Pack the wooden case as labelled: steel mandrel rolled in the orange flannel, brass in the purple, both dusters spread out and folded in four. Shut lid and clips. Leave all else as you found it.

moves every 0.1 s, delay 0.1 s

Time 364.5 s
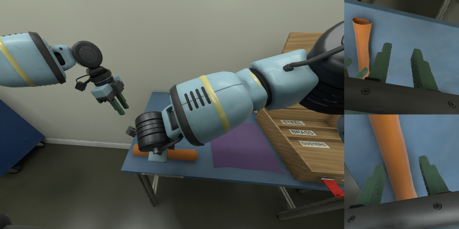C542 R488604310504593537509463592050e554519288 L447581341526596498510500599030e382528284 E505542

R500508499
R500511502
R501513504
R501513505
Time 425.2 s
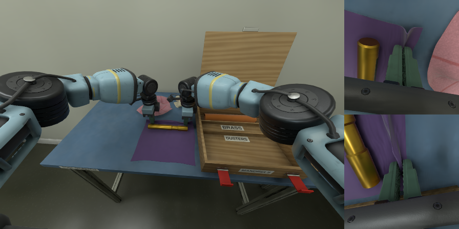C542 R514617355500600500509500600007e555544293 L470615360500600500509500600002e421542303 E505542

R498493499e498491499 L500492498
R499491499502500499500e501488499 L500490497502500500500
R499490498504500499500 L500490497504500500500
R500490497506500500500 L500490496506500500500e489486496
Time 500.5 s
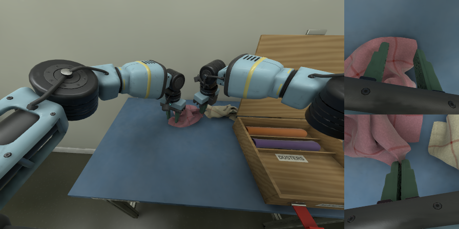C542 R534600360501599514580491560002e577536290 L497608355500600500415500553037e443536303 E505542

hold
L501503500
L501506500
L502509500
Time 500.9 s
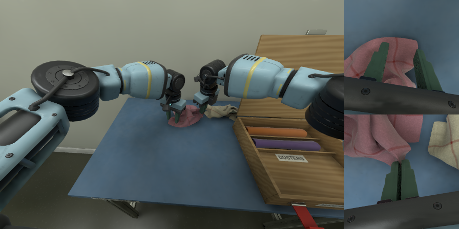C542 R534600360501599514580491560002e577536290 L497609355500600500415500553037e444537303 E505542

L503511501
L502512500
L501511500
L500510500
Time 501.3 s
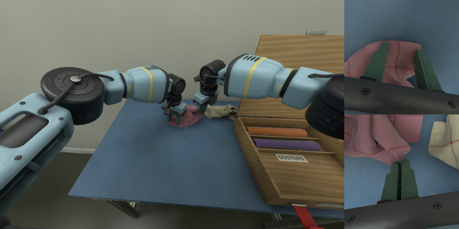C542 R534600360501599514580491560002e577536290 L498613355500600500415500553037e445540303 E505542

L500508500
L500505500
L500505499
L500505500
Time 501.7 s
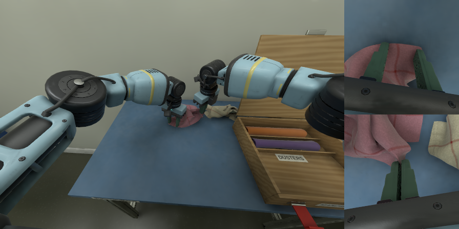C542 R534600360501599514580491560002e577536290 L498615355500600500415500553038e445542303 E505542

hold
hold
L500505499500500499490
hold
L500505499499500500492
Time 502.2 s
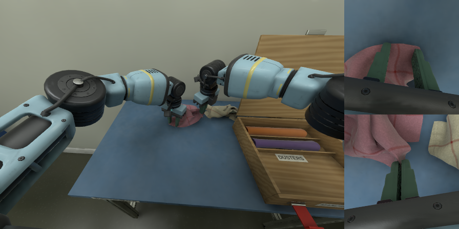C542 R534600360501599514580491560002e577536290 L498615355500600501415499553028e445541303 E505542

hold
L501505499499500499490
L501505499499500499490
hold
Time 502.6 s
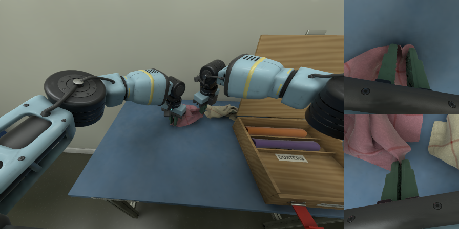C542 R534600360501599514580491560002e577536290 L498615355500600501415500553015e445541303 E505542

hold
L501505499499501500493
hold
hold
L501505498499500499503
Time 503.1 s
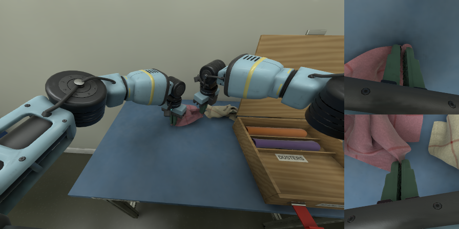C542 R534600360501599514580491560002e577536290 L498615355499600500415499553006e445542303 E505542

L501505498499500499495
hold
L500505499
hold
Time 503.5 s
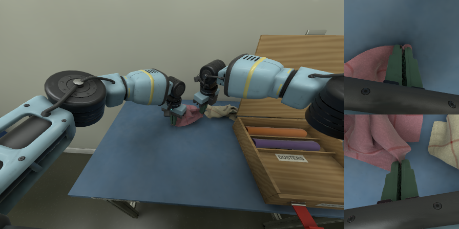C542 R534600360501599514580491560002e577536290 L498615355500600500415500553002e445542303 E505542

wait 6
L500503499
L500500499500500500500
R500499500 L499496499
R500498500 L498491500
R500497500 L497486501
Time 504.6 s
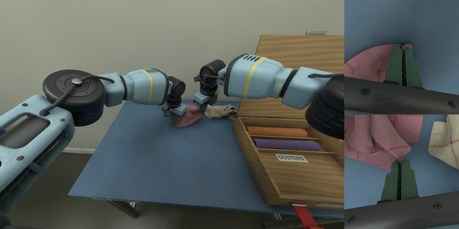C542 R534600359501599514580491560002e577536290 L498615355500600500415500553002e444541303 E505542

R500497500501501500500 L496484501500499500500e497486498
R499496500502506501500 L495483502503495499500e493482499
R499495500503512502500 L494481504506492499500
R497493500504514503500 L492480506507490498500
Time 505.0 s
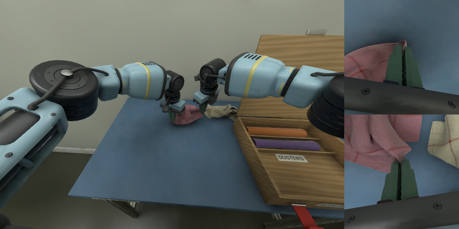C542 R533599360501599516583490554002e577535290 L496608356501600503413499549002e440534303 E505542

R496493499504514503500 L490480508507489498500
R495490500504514503500 L490477509507489498500
R494489500504514502500 L489476509507490499500
R494488500504514502500 L490474509507490499500
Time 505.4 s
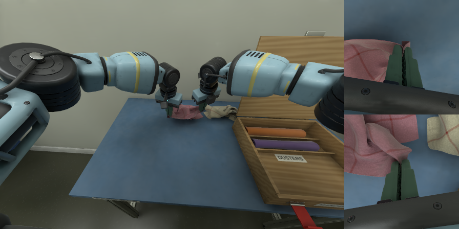C542 R532596360501598520592491537002e579533289 L493600359502599513407497536002e435528302 E505542

R495486501505512502500 L491473508507491498500e492479493
R495484502507509503500e501485496 L492472508508494498500
R495481502508507503500e503483494 L493471508509496498500
R495475503509506502500 L494468508509496498500
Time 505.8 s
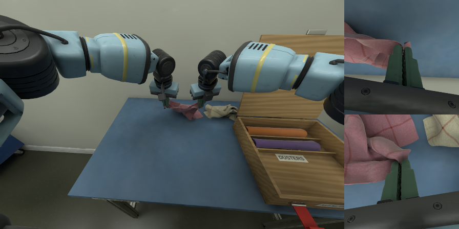C542 R529589360502596528598492520002e579527287 L488588362502597524403497524002e431519298 E505542

R496474504508506502500 L494469507509497498500e485489494
R496470506509506502500 L494466507509497498500
R495467506509506502500 L493465507509496497500
R495463505509506502500 L494463507509496497500e487489493
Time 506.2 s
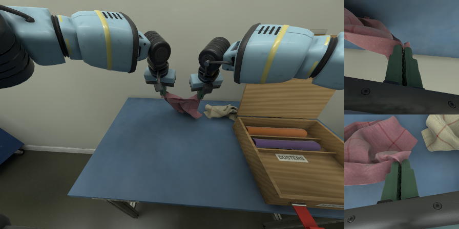C542 R527576362502591541599494509002e579518284 L485571365504592539402497518002e424510294 E505542

R495461505509506502500 L495462507509497498500e488491493
R495459506509506502500 L495462507509497498500
R495457507508506502500 L495461507509497498500e492490493
R495457507508505502500 L496462506509497498500e493494495
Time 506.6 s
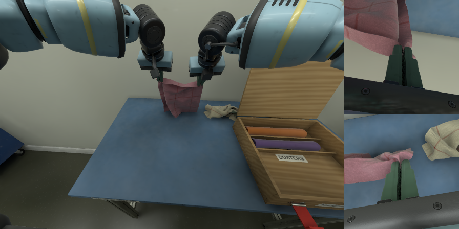C542 R525561364503586552600496500002e578513282 L483557368505586550401499513002e421507292 E505542

R496461506507504502500 L496465505508497498500
R498469505506504501500 L497473504506497499500
R498476503504503501500 L499479503504498499500
R499488502 L500490502
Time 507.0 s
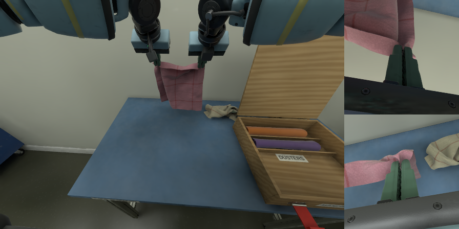C542 R524544367505580560600499493002e575507279 L482542370505580560400500509002e419504290 E505542

R500496501501500500500
L500501500
hold
hold
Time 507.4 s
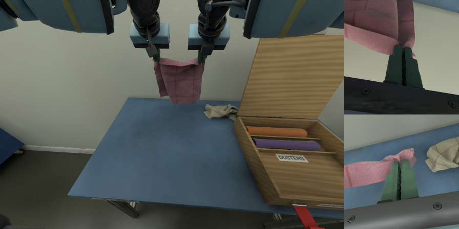C542 R523540367505579561600500492002e574506279 L482539370505579561400500508002e419503289 E505542

hold
hold
hold
hold
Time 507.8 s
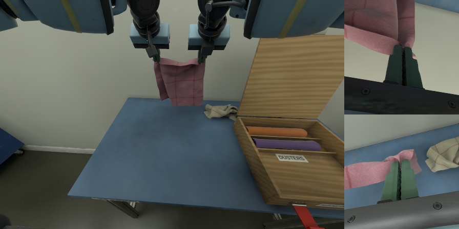C542 R524540367505579561600500492002e574506279 L481539370505579561400500508002e419503289 E505542

hold
hold
hold
hold
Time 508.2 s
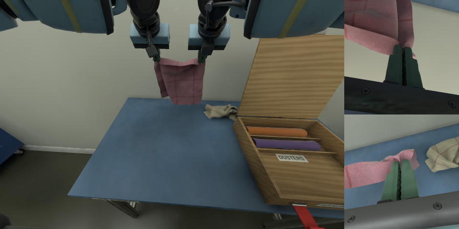C542 R524541367505579561600499492002e574506279 L481539370505579561400500508002e419503289 E505542

hold
hold
hold
hold
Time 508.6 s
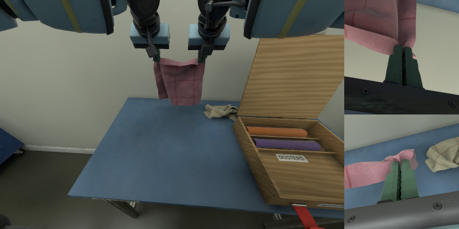C542 R524541367505579561600499492002e574506279 L481539370505579561400500508002e419503289 E505542

hold
hold
hold
hold
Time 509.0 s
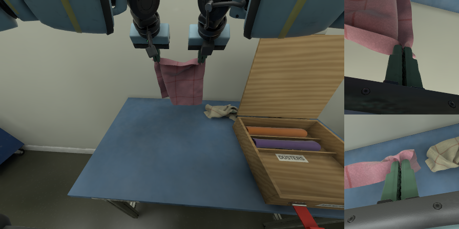C542 R524541367505579561600499492002e574506279 L481539370505579561400500508002e419503289 E505542

hold
hold
hold
hold
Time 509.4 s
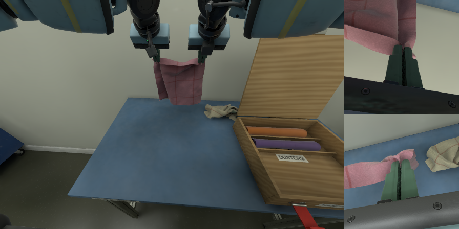C542 R524541367505579561600499492002e574506279 L481539370505579561400500508002e419503289 E505542

hold
hold
hold
hold
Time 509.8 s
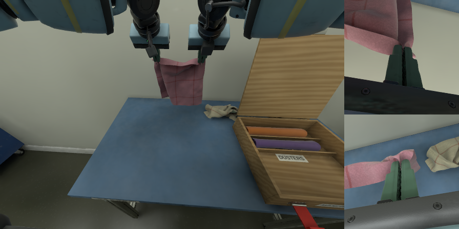C542 R524541367505579561600499492002e574506279 L481539370505579561400500508002e419503289 E505542

hold
hold
hold
hold
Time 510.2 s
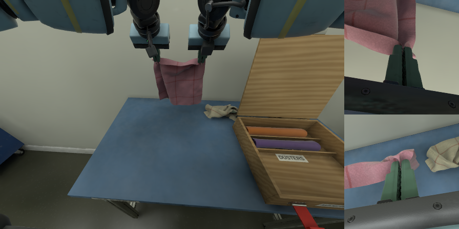C542 R524541367505579561600499492002e574506279 L481539370505579561400500508002e419503289 E505542

hold
hold
hold
hold
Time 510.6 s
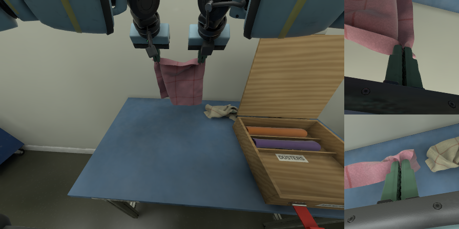C542 R524541367505579561600499492002e574506279 L481539370505579561400500508002e419503289 E505542

hold
hold
hold
hold
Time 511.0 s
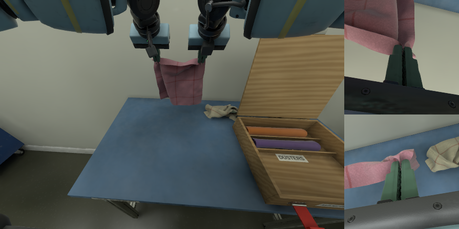C542 R524541367505579561600499492002e574506279 L481539370505579561400500508002e419503289 E505542

hold
hold
hold
hold
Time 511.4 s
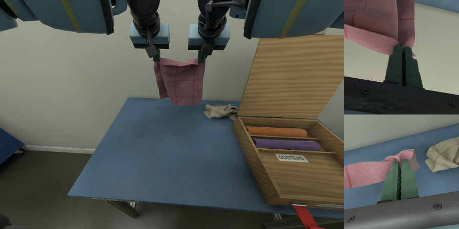C542 R524541367505579561600499492002e574506279 L481539370505579561400500508002e419503289 E505542

hold
hold
hold
hold
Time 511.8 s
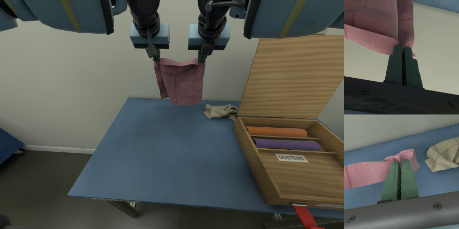C542 R524541367505579561600499492002e574506279 L481539370505579561400500508002e419503289 E505542

hold
hold
hold
R500503503498502501500 L500503503498499499500
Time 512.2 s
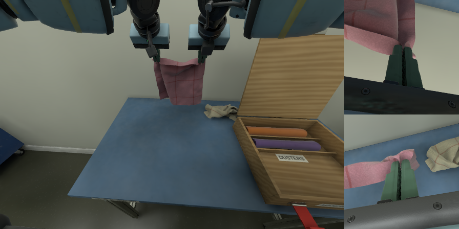C542 R524541367505579561600499492002e574506279 L481539370505579561400500508002e419503289 E505542

R501506506495503502500 L499506506495497499500
R501511508492504504500 L499511508492496498500
R501514509491506504500 L499513509490494498500
R502516507489507504500 L499516508488493498500
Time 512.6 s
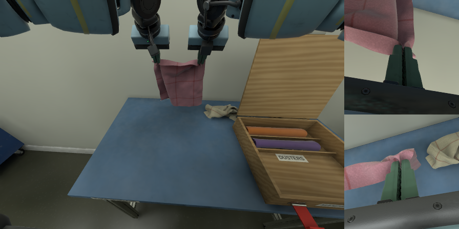C542 R524543369505583555599502488002e571508281 L481542373505583556400502505002e422506291 E505542

R501518504488507505500 L499517505487493497500
R500519501488507505500 L499519501488493497500
R499519498489507504500 L500519497488493498500
R500518495491506503500 L500518495490494498500
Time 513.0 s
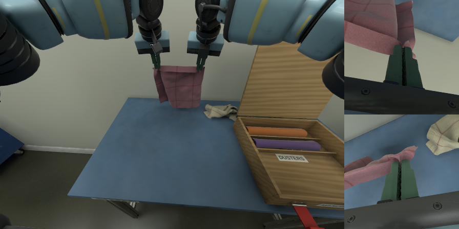C542 R524551371504592540597506477002e562515286 L481549375503592540400506494002e430512296 E505542

R500517493492505503500 L499516494492496499500e506506503
R500513493494503502500 L499513493494497500500
R499509494496502501500 L500509494496498500500
R500504497 L500505496
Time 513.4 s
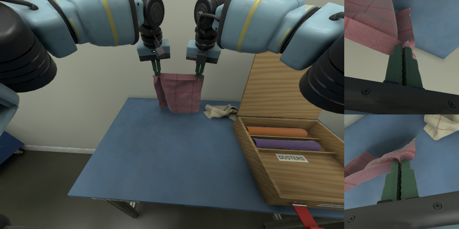C542 R524558369502596528595506470002e560519287 L481556372502596528401506486002e433515297 E505542

R500501499499501500500 L499502499499499500500
hold
L500500500
hold
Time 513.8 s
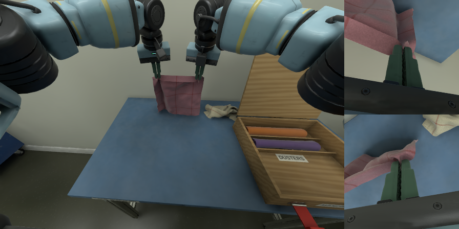C542 R524559368502597526595506468002e559519288 L481557372502597526401506485002e433516297 E505542

hold
R500500500
hold
hold
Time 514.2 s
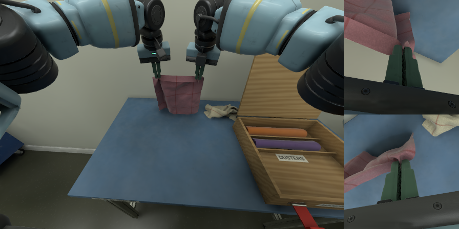C542 R524559368503597526595506468002e559519288 L481557371502597526401506485002e433516297 E505542

hold
hold
hold
hold
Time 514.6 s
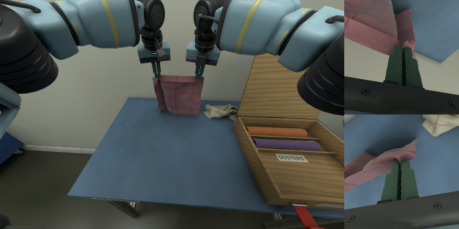C542 R524559368503597526595506468002e559519288 L481557371502597526401506485002e433516297 E505542

hold
hold
hold
hold
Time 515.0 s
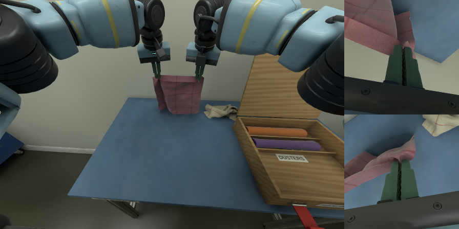C542 R524559368503597526595506468002e559519288 L481557371502597526401506485002e433516297 E505542

hold
hold
hold
hold
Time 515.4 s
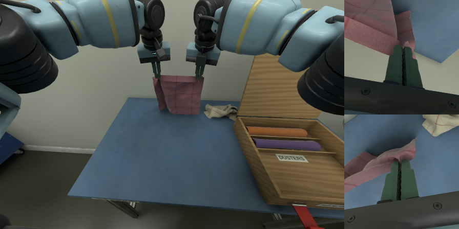C542 R524559368503597526595506468002e559519288 L481557371502597526401506485002e433516297 E505542

hold
hold
hold
hold
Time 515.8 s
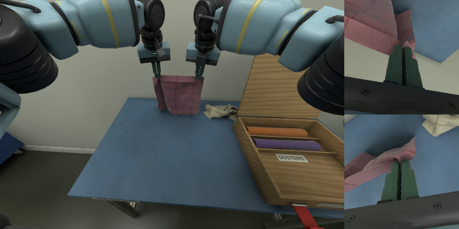C542 R524559368503597526595506468002e559519288 L481557371502597526401506485002e433516297 E505542

hold
hold
hold
hold
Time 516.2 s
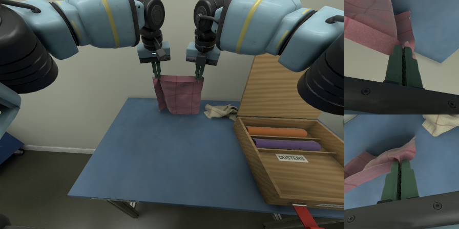C542 R524559368503597526595506468002e559519288 L481557371502597526401506485002e433516297 E505542

hold
hold
hold
hold
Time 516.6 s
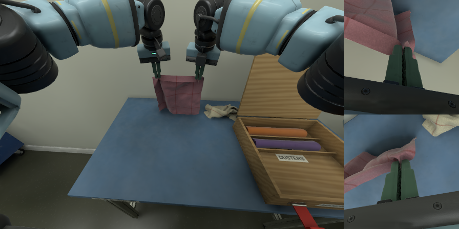C542 R524559368503597526595506468002e559519288 L481557371502597526401506485002e433516297 E505542

hold
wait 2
R500503495499499500500 L500503495499500500500
R499507490497499500500 L499506490497501500500
R499510484495499500500 L499510484496501500500
